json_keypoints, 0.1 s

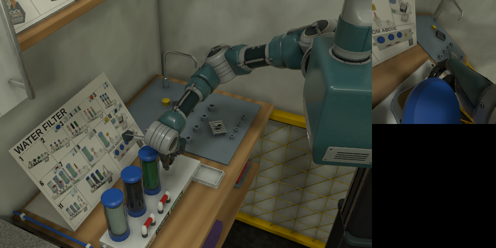R 459 -154 83, 0 0 -100, -7 -100 0, 25, tips 14 26 124, 24 67 125, 6 66 125, -9 40 57, -22 41 51. Base. Camera 282 708 962, 10 -76 -64, -99 -12 -2
{"arm": {"points": [459.0, -154.2, 202.9, 460.7, -131.8, 82.9, 457.6, -177.0, 83.0], "thumb": [13.6, 26.2, 123.9], "index": [24.2, 67.3, 124.8], "middle": [5.5, 65.6, 124.7], "ring": [-9.5, 40.4, 56.8], "little": [-21.6, 40.8, 51.2]}, "base": [0.0, 0.0, 0.000]}

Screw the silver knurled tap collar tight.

{"arm": {"points": [460.0, -153.8, 203.4, 461.0, -138.3, 83.4, 458.9, -168.8, 83.3], "thumb": [16.7, 34.2, 121.9], "index": [23.2, 62.3, 123.9], "middle": [5.5, 61.7, 123.7], "ring": [-9.5, 40.5, 56.5], "little": [-21.3, 40.9, 51.0]}, "base": [0.1, 0.1, 0.000]}
